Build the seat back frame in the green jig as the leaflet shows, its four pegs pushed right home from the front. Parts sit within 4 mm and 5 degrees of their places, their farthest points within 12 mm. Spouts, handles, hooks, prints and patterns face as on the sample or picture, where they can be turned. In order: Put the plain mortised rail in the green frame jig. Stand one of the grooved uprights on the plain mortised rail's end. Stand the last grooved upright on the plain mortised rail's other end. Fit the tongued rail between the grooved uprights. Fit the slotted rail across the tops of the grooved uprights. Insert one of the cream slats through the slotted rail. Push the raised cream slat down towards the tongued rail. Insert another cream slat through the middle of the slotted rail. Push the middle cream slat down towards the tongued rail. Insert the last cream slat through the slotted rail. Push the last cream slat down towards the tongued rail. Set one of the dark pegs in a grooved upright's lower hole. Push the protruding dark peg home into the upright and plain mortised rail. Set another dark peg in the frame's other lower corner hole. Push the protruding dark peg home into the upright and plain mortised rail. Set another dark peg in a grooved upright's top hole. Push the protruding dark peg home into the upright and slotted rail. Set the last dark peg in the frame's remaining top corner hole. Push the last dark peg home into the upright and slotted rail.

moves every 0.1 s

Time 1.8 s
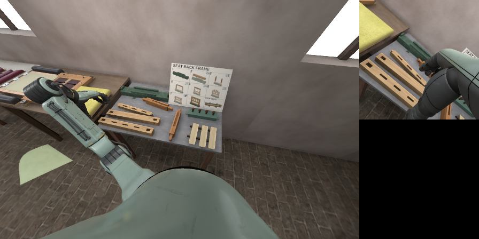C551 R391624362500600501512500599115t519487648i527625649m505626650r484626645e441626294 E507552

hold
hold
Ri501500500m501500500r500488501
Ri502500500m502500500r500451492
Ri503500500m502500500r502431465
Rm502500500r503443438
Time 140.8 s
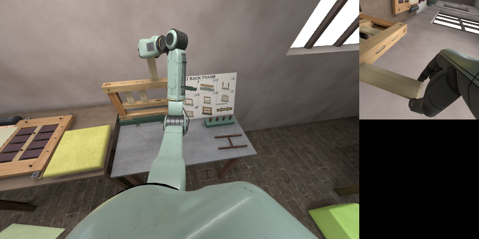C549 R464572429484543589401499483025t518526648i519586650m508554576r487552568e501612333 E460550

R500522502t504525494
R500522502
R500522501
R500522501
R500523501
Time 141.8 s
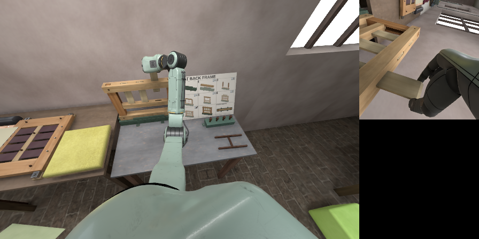C550 R464592429484543589402499483025t518526648i519586650m508554576r487552568e501625326 E460550

R500523501
R500523501
R500523501
R500523501
R500521501
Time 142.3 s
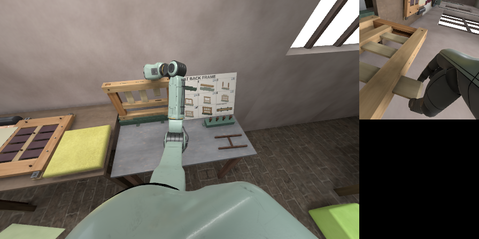C550 R464602429484543589401499483025t518526648i519586650m508554576r487552568e501630321 E460550

R500520501
R500518501
R500516501
R500514501
R500512501t506525494
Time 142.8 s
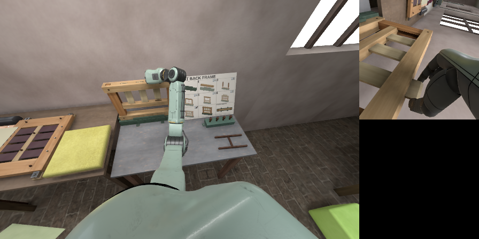C550 R464609429484543589401500483025t518526648i519586650m508554576r487552568e500634319 E460550

hold
hold
hold
R500504500t502513498i502487498
Rt499500500i500499500
Rt500499500i500501500
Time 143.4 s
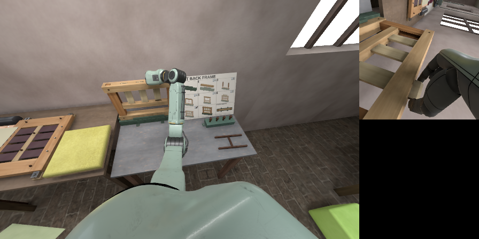C550 R464610428484543589401500483027t518524649i519587650m508554576r487552568e501634318 E460550

hold
Rt501500500i500500499
Rt501499500i500501500
Rt501495500i500504500m500500501r500500501
Rt501495500i500505500m500499506r500498505
Rt500497500i500503500m500498509r500499506
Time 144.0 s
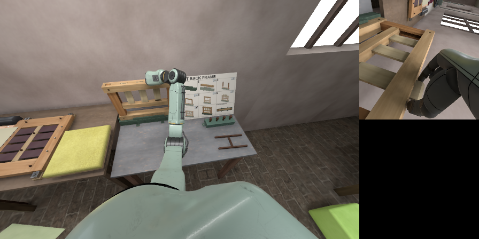C550 R464611428484544589401500483033t519520649i519592650m508554578r487551569e501634318 E460550

Rm500498509r500499506
R499497500m500500507r500499506
R500492500r500498505
R500487500r500499504
R500486500m500500501
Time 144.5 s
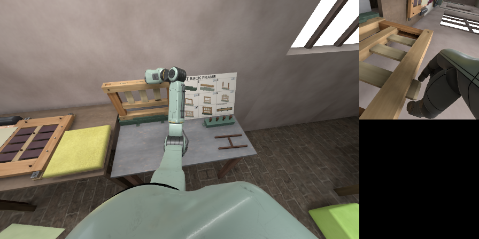C550 R464608428484544589401500483034t519519649i519593650m508552589r487548579e501633319 E460550

R503489501501500499500
R508493502503500498500
R512496502504500497500
R515498503505499496500
R515498503506499496500
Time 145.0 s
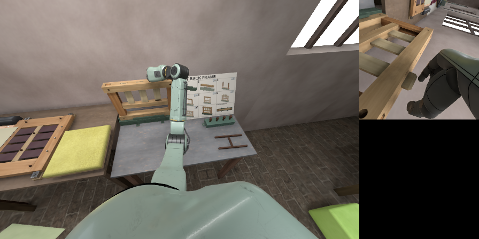C550 R469604430486539591402505482034t519519649i519593650m508552589r487548580e503631320 E460550

R513498502505500497500
R509502502503500498500
R504507501502500499500
R501511500
R500512500
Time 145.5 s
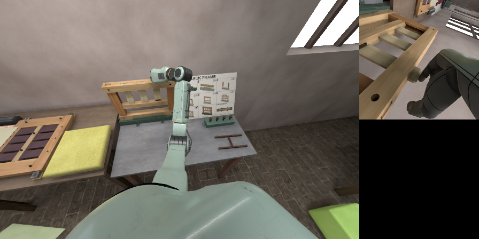C550 R473605431486534593402509482034t519519649i519593650m508552589r487548580e504633319 E460550

R500515500
R499516501i501499500
R499516501
R500516500
R500513500
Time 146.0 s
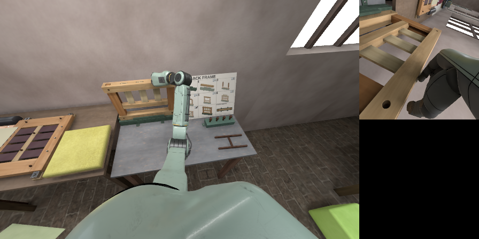C550 R473611431486534593402509483034t519519649i519593650m508552589r487548580e504636316 E460550

Ri502499500
hold
Ri502499501
hold
R499503500t500504500i501497500
R499496501t500507500i501493500
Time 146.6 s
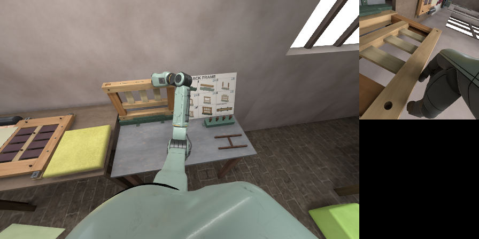C549 R473611431486533593402508483033t519520649i519592650m508552589r487548580e504637316 E460550

R502488501498502499500t500510500
R507482500498505500500t500504500i500494500
R515479497499509501500t500503500i500495500
R526478495499512501500t500500499i500497500
R536482495498515501500t501503499i501495499m500500498r500500498
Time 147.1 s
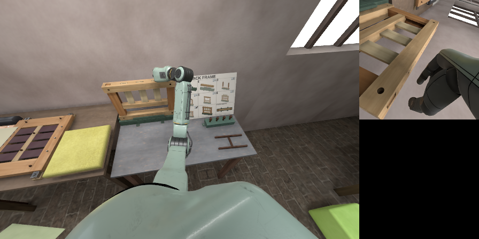C550 R480602430498536593400507495020t519528648i520583650m508552589r487548580e506634318 E460550

R543489495497517502500t500501500i500499500m500500501r500500501
R546498494497518503500i500497499m499500500r500499500
R546506493498518503500t500501500i500497499m500500498r500500498
R545513493498518503500t500501500i500501500m500500501r500500501
R543519493498518503500t500502500i500499500m500500501r500501500
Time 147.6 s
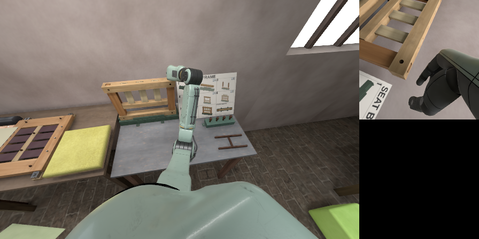C550 R506603426526541587404502527017t520530648i520580649m508552588r487548578e511638314 E460550

R542524493497518503500t500502500m500500498r500501498
R541527494497518504500t500502500i500497500m500500496r500500496
R540530494497517504500t500499501i500502501m500500502r500499502
R538533494497517504500m500500503
R537534494497517504500t500499500r500500503
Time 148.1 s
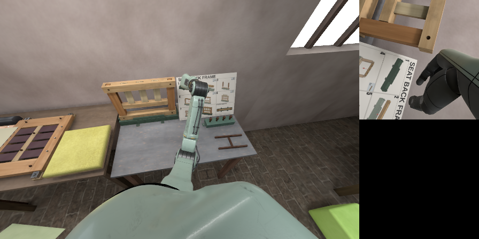C550 R529619422548549572418497557017t520530649i520581650m508552589r487548579e514646305 E460550

R536535495497516505500
R535537495497516505500
R535537495497516505500
R534538495497515505500
R533538495497514505500
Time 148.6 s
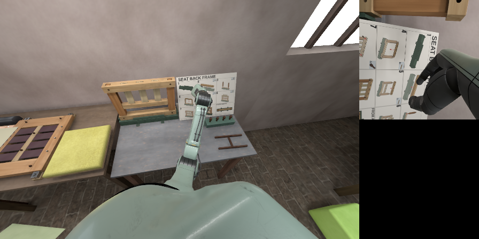C550 R550639419562558553439494579017t520530649i520582650m508552589r487548580e515650298 E460550

R533539495496514505500
R532539496496515505500
R532540496496514505500
R532540496496514505500
R531538497496513505500
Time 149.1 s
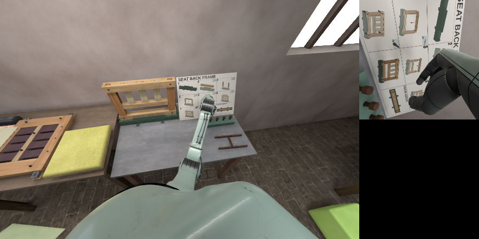C550 R568661415567568530463496593017t520530649i520582650m508552589r487548580e518651296 E460550

R528536497496512505500
R524532498496511504500
R519527499497510504500
R513521500498507503500
R507516500499505502500
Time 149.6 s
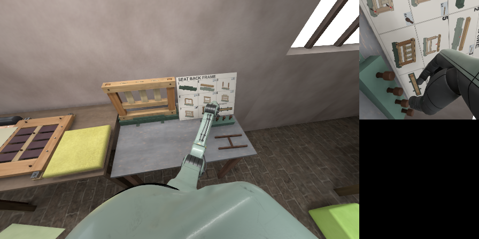C550 R581678414565575512482499598017t520530649i520582650m508552589r487548580e521648299 E460550

R503510500499503501500
hold
hold
hold
hold
R501506500
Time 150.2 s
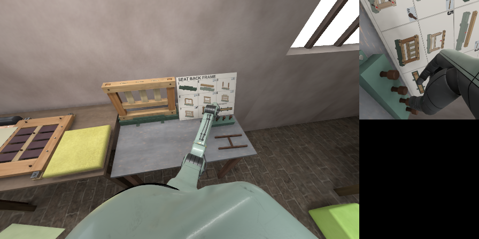C550 R581681414565576510484500599017t520530649i520582650m508552589r487548580e522647300 E460550

R503513500
R504517500
R504517501
R503516501
R502513500
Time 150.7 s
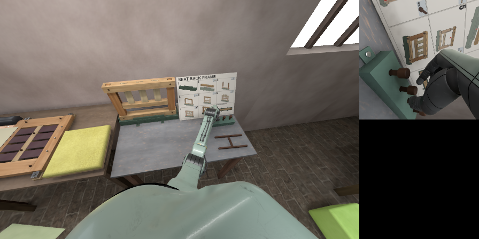C550 R583689414565576510484500599017t520530649i520582650m508552589r487548580e522647300 E460550

R501507499
hold
hold
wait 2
Rt500503500i500495500
Rt500507500i501492500
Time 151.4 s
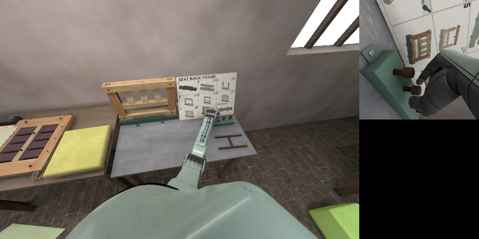C550 R584691414565576510484500599016t520531649i521581650m508552589r487548580e522647299 E460550

Rt500510500
Rt500506500i501493500
Rt499500500i500498500
Rt500503499i500493498m500500499r500500499
Rt501511497i501488496m500500497r500500496
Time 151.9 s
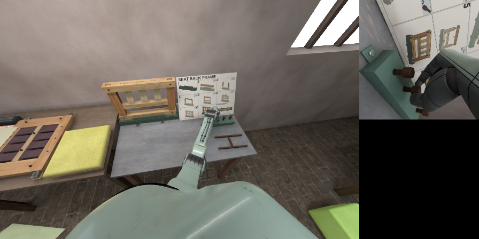C550 R584691414565576510484500599007t519536649i521573651m508552589r487548580e522647299 E460550

Rt502517495i503484494m500500496
R500497500m500500496r500500496
R500491500t502517495i503484495m500500496r500500497
R500486500i502485495m500500496r500500497
R500484500t502517495m500500496r500500497
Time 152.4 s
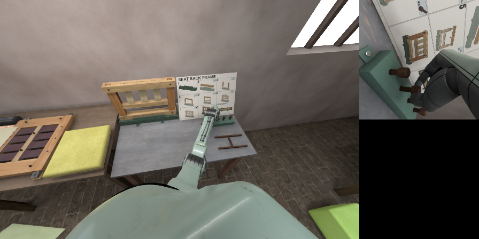C550 R584688414565576510484500599005t519538649i522572650m508552583r487548574e522647299 E460550

R500481500500501500500m500500496r500501497
R499480500501502501500
R495477500502504504500m500500497r500501497
R490473499502506506500
R483469498503508509500t503517495m500501498r500501498
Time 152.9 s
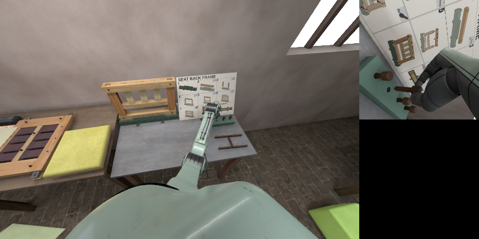C550 R581676414561579509490497599005t519538648i522572650m508553577r487550569e522646301 E460550

R474467496504510511500
R466467495505511512500m500501499r500502499
R461471494506511513500
R458475493506511514500
R456479492505512514500
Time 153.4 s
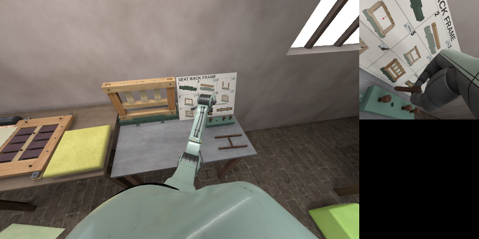C550 R562660411543590508511486598006t519538648i522572650m508554576r487552568e516647301 E460550

R454482493505512514500
R452486493505511514500
R451489492505511514500
R451492491505511514500
R450494491505512514500
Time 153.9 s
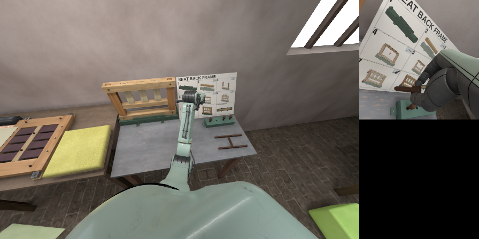C550 R536652406520597511536482592006t519538648i522572650m508554576r487552568e507650300 E460550

R448497491504512514500
R448499491504511514500
R448501492504511514500
R449503492504511513500
R448506491504510513500
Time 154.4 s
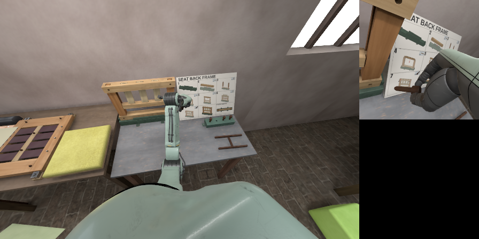C550 R506652402498598518559487580006t519538648i522572650m508554576r487552568e496653297 E460550

R448507491504510513500
R449508492504510513500
R450510492504511513500
R450511492504511513500
R450513493504510512500t504517495
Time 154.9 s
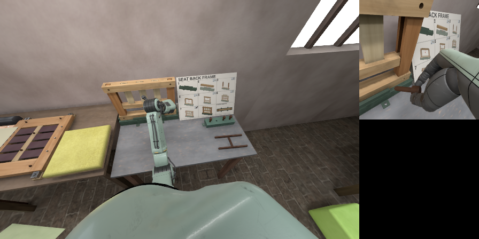C550 R478656397479593529576497565006t519538648i522572650m508554576r487552568e486656290 E460550

R449515493503509512500
R450515493503510512500
R450516493504510512500
R450518494504510512500
R451519494503510512500
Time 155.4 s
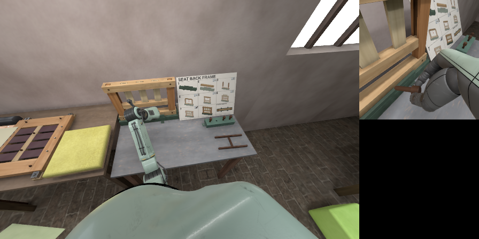C550 R449665394466585540586511550006t520538649i522572650m508554576r487552568e477657285 E460550

R451519495503510512500
R451520495503509511500
R451521495503509511500
R452522496503510511500
R453522497503510511500
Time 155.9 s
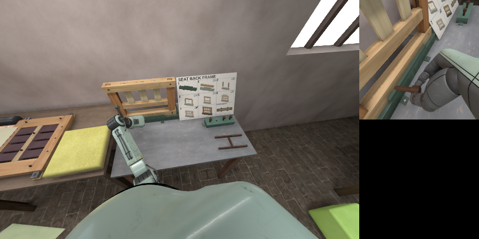C550 R422676392458574553590527534006t520538649i522572650m508554576r487552568e467655282 E460550

R453524498503510512500
R455524499503510512500
R459522500503510511500
R466518501503509509500
R475514502502507508500
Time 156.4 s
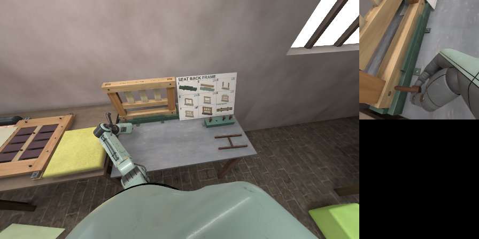C550 R398688392455562565588544519006t520538649i522572650m508554576r487552568e456649284 E460550

R485509503502506507500
R493505503501504505500
R497502501501502503500
hold
hold
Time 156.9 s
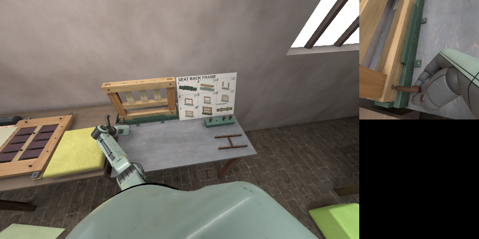C550 R394691393455556570585550514006t520538649i522572650m508554576r487552568e453647285 E460550

hold
hold
R501501502
R501501504500501500500
R500500505
R499500504
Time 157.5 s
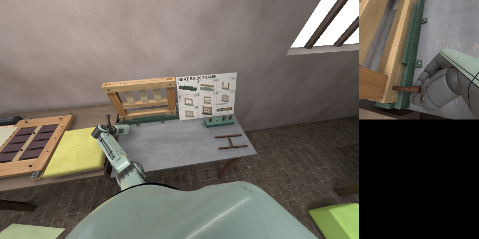C550 R394691395456556570585550514006t520538649i522572650m508554576r487552568e452646287 E460550

R500501503
R500500503
R500499504
R499499505
hold
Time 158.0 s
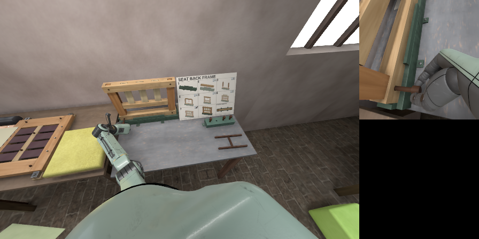C550 R393691396456556570586550514006t519538648i522572650m508554576r487552568e451645288 E460550

hold
R500500502
hold
Rt505518495i502486496
R500500501
R500500500
R500500500
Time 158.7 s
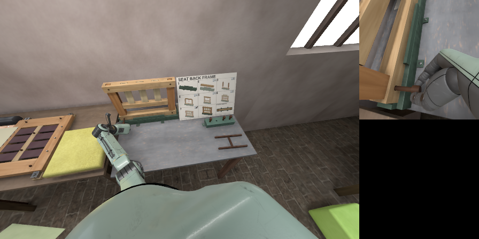C550 R394691396456556570585550514005t520539648i521573651m508554576r487552568e451645288 E460550

R500500500t504516495i502484495
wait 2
Rt502508498i501492498
Rt500501500i501500500
Rt500499500i500501500
hold
Rt501499500i500500499
Ri500501500
Rt500495500i499505500m500500501r500500501
